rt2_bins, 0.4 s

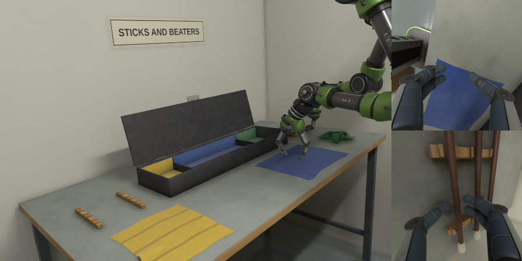R 592 -410 834, 55 0 -84, 84 0 55, 25, tips 0 -22 146, 12 20 147, -12 21 147. L 300 206 902, 0 0 -100, 97 26 0, 40, tips 0 29 145, 12 -28 146, -12 -28 147. Base. Camera -282 1231 1295, 72 -66 -24, -69 -72 -8

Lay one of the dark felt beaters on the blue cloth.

0 130 128 125 128 128 128 204 128 128 128 128 128 128 128 128 128 128 128 128 128 128 128 175 128 128 128 128 128 128 128 128 128 128 128 128
